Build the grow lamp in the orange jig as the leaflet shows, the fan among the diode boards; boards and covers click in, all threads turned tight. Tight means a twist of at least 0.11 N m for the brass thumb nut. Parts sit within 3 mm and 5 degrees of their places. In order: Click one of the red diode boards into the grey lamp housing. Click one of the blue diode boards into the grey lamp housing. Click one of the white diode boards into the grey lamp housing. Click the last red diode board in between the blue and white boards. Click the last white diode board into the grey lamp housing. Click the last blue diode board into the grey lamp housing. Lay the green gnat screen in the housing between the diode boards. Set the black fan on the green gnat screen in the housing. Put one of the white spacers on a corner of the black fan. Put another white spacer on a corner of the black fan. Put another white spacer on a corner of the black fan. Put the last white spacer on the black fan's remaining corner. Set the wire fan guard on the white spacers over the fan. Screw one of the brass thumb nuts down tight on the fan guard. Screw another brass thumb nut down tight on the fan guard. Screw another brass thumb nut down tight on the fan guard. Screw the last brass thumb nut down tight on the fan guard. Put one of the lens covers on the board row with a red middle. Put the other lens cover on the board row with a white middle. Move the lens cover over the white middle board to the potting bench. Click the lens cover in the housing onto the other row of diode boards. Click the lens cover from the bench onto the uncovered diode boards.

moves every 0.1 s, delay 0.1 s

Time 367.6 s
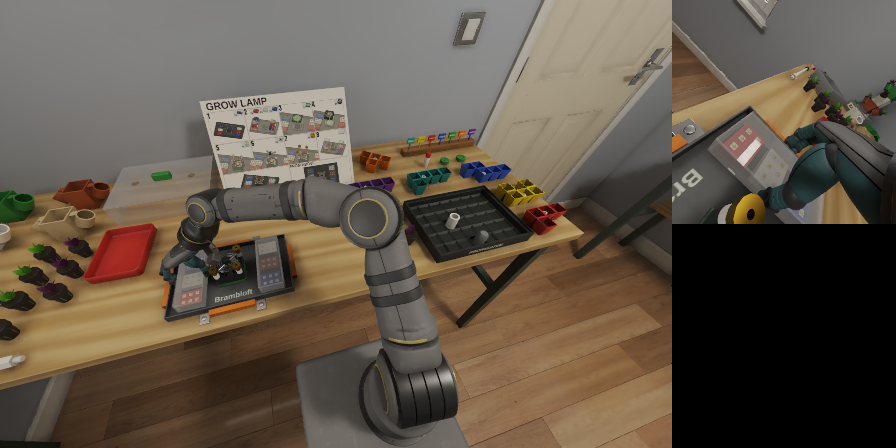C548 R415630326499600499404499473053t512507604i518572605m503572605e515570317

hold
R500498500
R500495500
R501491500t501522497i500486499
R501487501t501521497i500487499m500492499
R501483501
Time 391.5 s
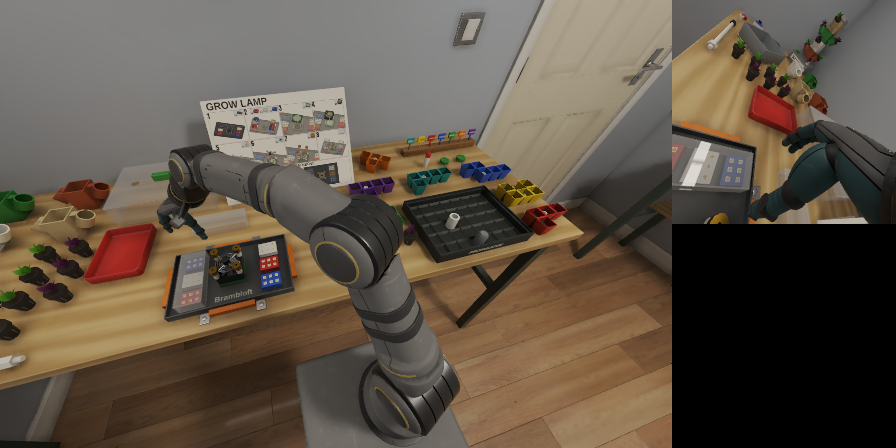C548 R415609344500600499405500531074t513496604i518583605m503583605e506558296

R502499524500523500500
R502500524500522500500
R501500524500522500500
R502500524500522500500
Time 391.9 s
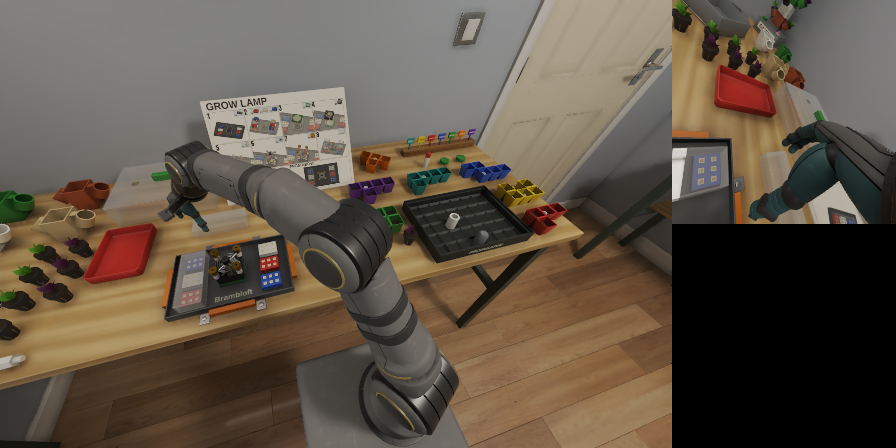C548 R415609354500600499420500560074t513496604i518583605m503583605e502560296

R502500523500522500500
R502500524501522500500
R501500524501522499500
R502500524501523499500
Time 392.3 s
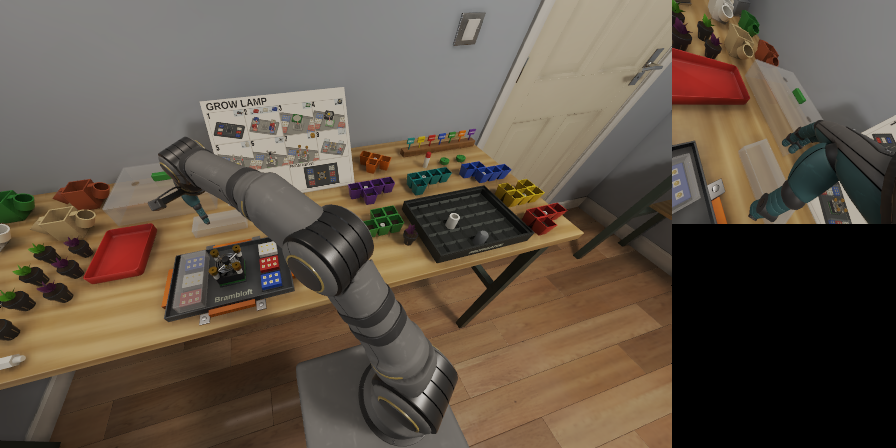C548 R416609363500600499440500580074t513496604i518583605m503583605e496564297

R502500524500522500500
R502502522500521500500
R501507519500518500500
R501512514501514500500
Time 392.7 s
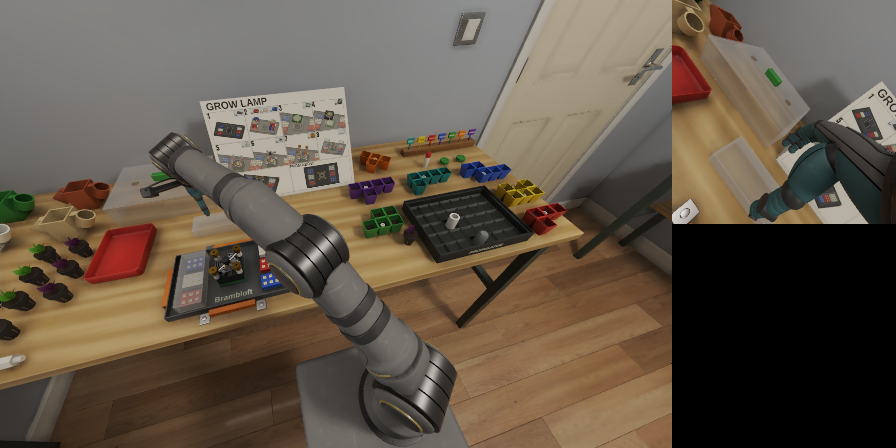C548 R416610371500600499464501593074t513496604i518583605m503583605e489572300

R501510508501508500500
hold
hold
hold
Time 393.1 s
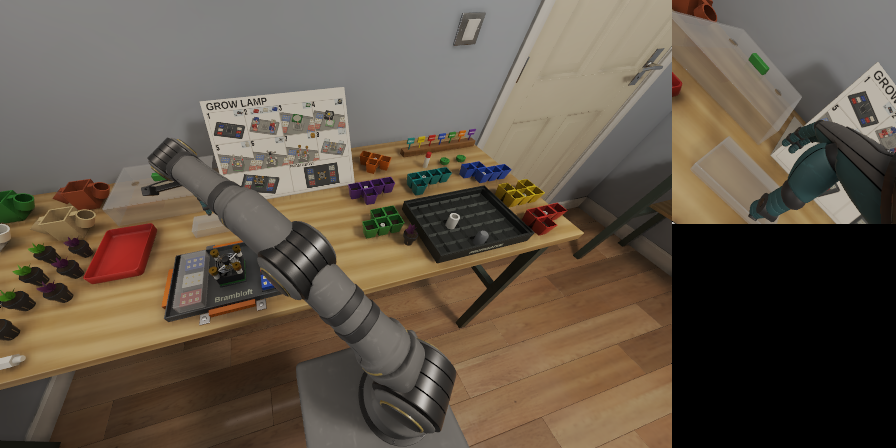C548 R416613374500600500473500596074t513496604i518583605m503583605e487574301

hold
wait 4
R501513500
R502527500
R502539500
